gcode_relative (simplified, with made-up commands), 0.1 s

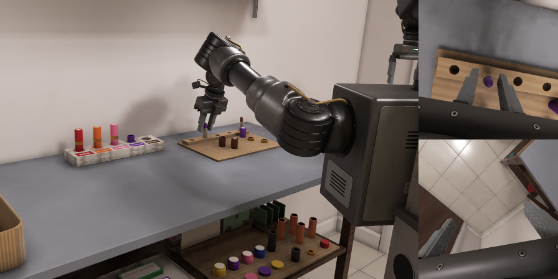R 572 -312 263, 0 0 -100, 0 100 0, 110. L 709 359 57, 26 14 -96, 48 -88 0, 32. Base. Camera -761 623 460, 94 -18 -29, -17 -98 5

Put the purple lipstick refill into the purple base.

T2 G91 G1 X0.0 Y0.4 Z0.1 A0.0 B0.0 C0.0 S0.0
